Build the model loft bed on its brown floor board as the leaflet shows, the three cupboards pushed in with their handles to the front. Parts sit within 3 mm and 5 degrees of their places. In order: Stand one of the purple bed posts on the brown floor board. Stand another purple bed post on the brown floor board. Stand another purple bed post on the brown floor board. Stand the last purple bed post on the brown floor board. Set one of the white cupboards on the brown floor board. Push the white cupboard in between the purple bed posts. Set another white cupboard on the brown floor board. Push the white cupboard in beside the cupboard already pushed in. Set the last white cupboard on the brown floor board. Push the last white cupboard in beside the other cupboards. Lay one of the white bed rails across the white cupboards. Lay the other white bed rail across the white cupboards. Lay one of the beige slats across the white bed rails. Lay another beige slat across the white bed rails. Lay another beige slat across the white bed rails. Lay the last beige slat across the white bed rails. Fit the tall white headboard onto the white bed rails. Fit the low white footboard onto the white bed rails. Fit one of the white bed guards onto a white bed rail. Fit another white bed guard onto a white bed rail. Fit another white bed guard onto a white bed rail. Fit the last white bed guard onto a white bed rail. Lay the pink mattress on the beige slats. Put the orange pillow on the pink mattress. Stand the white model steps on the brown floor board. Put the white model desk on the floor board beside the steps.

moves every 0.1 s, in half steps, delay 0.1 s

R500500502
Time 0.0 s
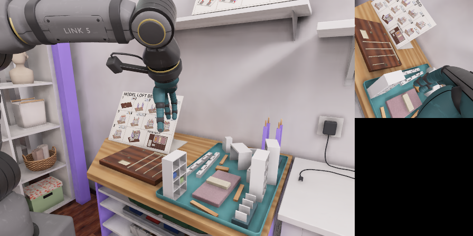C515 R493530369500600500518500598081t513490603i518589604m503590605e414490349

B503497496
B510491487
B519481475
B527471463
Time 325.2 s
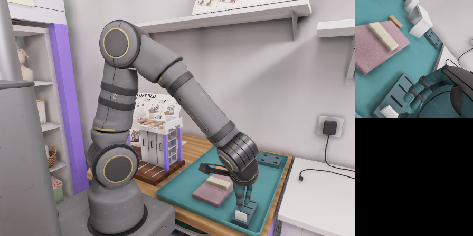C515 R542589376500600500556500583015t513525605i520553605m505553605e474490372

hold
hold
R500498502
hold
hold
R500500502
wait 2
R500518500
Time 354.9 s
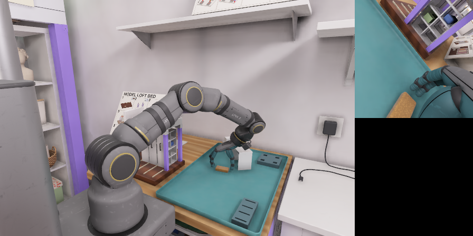C515 R544601451499600500410499543063t513502604i520577606m505577605e506524408

hold
Rt500504500i500498500m500497500
Rt500506500i500496500m500495500
Rt500506500
Rt500506500i500496500m500495500
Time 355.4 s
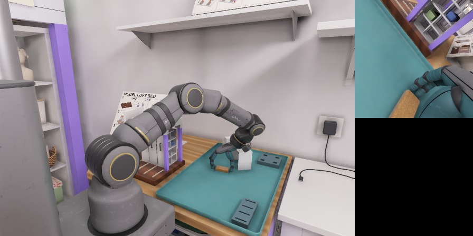C515 R544603451499600500410499543058t513504604i520575606m505575605e506524409

Rt500505500i500496500m500495500
Rt500505500i500496500m500495500
Rt500499500i500496500m500500499
Rt500502500i501500500m500499500
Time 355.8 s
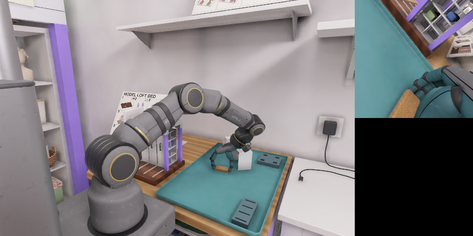C515 R544603451499600500410499543049t513509604i520571606m505570606e506524409

Rt500504500
Ri500501500
Ri499499500m500498500
Rt500503500
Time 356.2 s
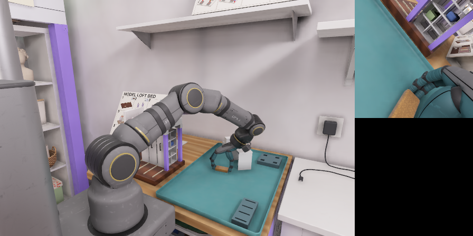C515 R544603451499600500410499543050t513509604i520572605m505571606e506524409

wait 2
R502498500
R502496500
R500494500
R500492500
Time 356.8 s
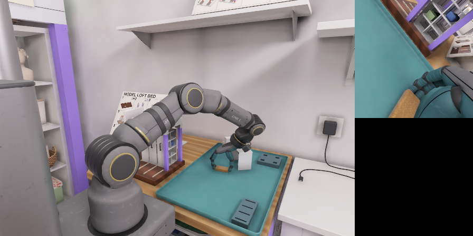C515 R544602451499600500410499543050t513509604i519571606m505571606e506525409

R500488500
R500482500
R500476500
R500472500e490490502
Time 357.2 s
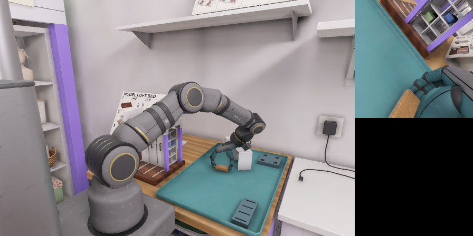C515 R544600451499600500410499543050t513509604i519571606m505571606e506523408

R500480500
hold
hold
hold
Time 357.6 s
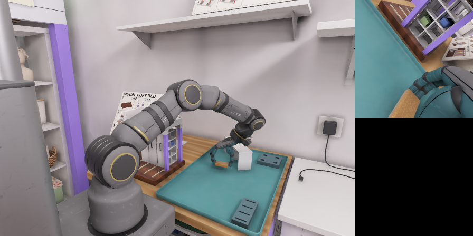C515 R544597451499600500410500543050t513509604i519571606m505571606e505522409

R498474500500506500500
R494446501500512500500
R488410504500520500500
R485390505500526500500
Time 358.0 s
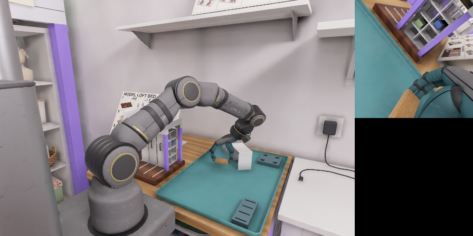C515 R544592451500600500412500547050t513509604i519571606m505571606e504520408

R483376505500530500500
R483370505500530500500
R479370507500532500500
R473372510500534502500
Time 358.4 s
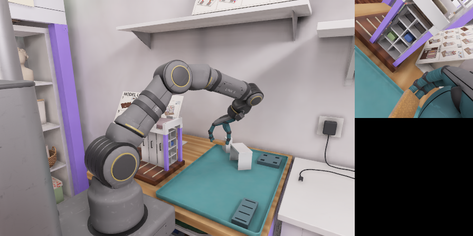C515 R540568452500600500423500563050t513509604i519571606m505571606e495507402

R462380514500538502500
R448394519500542502500
R433416523500544502500
R421438527500546502500
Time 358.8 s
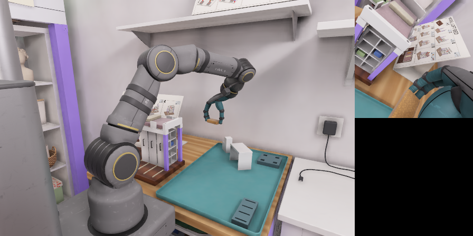C515 R532550455500600500440500580050t513509604i519571606m505571606e484497395

R412460531500546502500
R406478531500546500500
R400490534500546500500
R398496535500546500500
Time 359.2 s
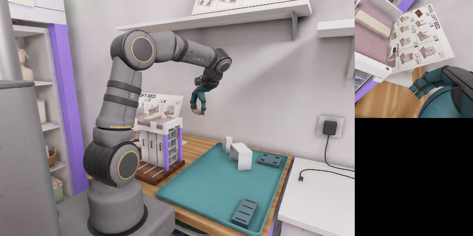C515 R516545461500600500464500593050t513509604i519571606m505571606e472490385

R397498537500546500500
R397498537500546500500
R397498537500546500500
R397498537502546500500
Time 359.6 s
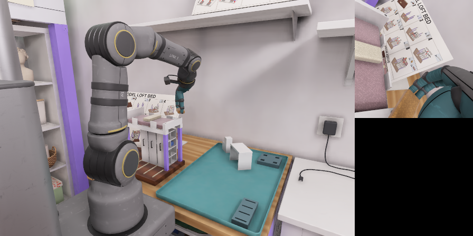C515 R499544467500600500491500600050t513509604i519571606m505571606e464488375

R399500537502546502500
R397500537502546502500
R399500537500548502500
R399498537500548500500
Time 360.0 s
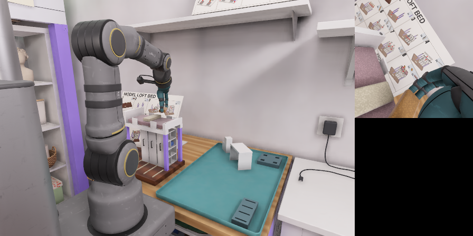C515 R481545473500600500518500598050t513509604i519571606m505571606e460488371

R403498536500548500500
R406500533502546500500
R418506530502544502500
R431512525502540502500
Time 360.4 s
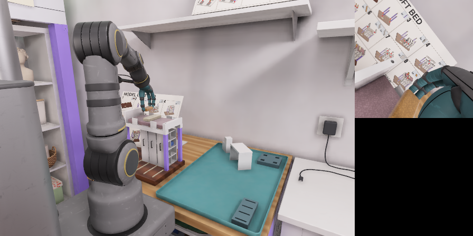C515 R464545479500600500543500590050t513509604i519571606m505571606e459488376

R454526518502530502500
R475538510502518500500
R490532504
R498518500
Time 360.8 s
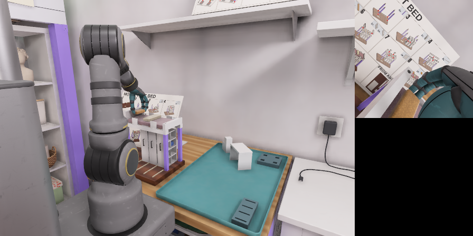C515 R458550481501600501555499583050t513509604i519571606m505571606e460489381

hold
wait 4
R504500499
R506500499500502500500
hold
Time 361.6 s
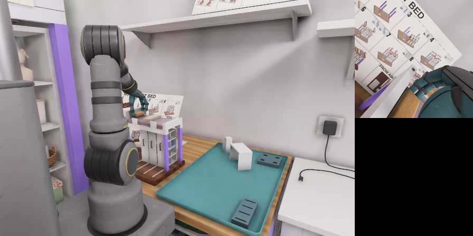C515 R458551481500600501555499583050t513509604i519571606m505571606e460489381

hold
hold
hold
R502506500
R502512500t499502500i501499500
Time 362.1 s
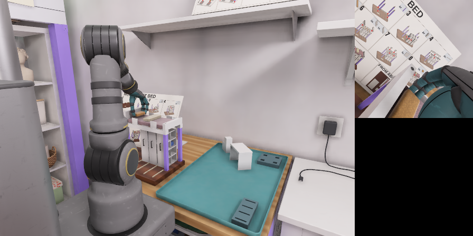C515 R458551481500600501556499583050t513509604i519571606m505571606e460489381

R502512500500500498500t500501500i500499500m500499500
Rt500499500i500501500m500501500
Rt500499500i499502500m500502500
Rt500498500i500503500m500503500
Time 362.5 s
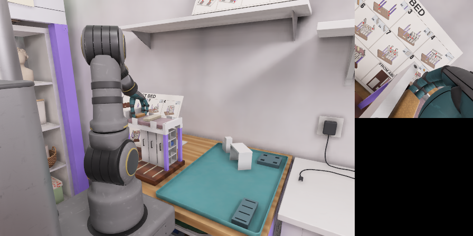C515 R458553481501600501556498583052t513508604i520572606m505572606e460489382

Rt500497500i500503500m500503500
Rt500494500i500504500m500504500
Ri500502500
hold
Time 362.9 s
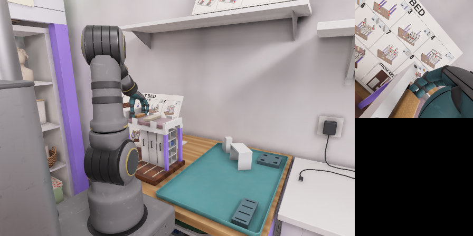C515 R458553481501600501556498583060t513503605i519576606m505576606e460489382

hold
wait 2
R508476501500498500500t500506500i501496500m500495500
R521454503500494500500t500511500i501490500m500489500
R548436506502488500500t500503500i500499500m500499499
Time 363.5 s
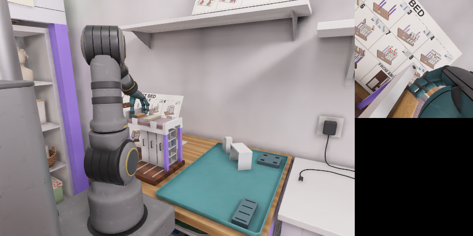C515 R459551481502600501556498583057t513505605i520574606m505574606e460489381

R579436512502482500500t500503500i500499500m500499499
R606452515504476499500t500502500i500497500m500496500
R622470517504472497500t500504500i500496500m500495500
R630488517506470497500t500504500i500496500m500495500
